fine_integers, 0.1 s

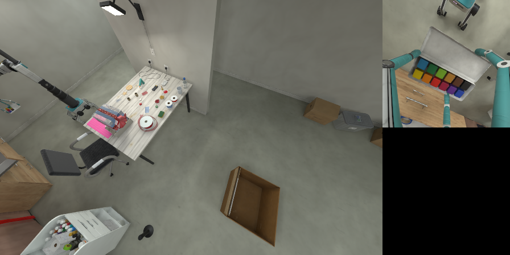R 504 78 980, 0 0 -100, 0 100 0, 147, tips 0 -75 201, 70 42 200, -71 43 200. Base. Camera 194 2821 2297, -37 -26 -89, -48 88 -5
50380,7780,97953,-37,-31400,45,14738,0,-7491,20058,7041,4230,19990,-7109,4327,20003,0,0,0

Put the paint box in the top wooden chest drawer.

50365,7769,98017,-36,-31404,24,13202,-200,-6768,20154,4379,3417,20292,-4109,3229,20303,5768,605,-18
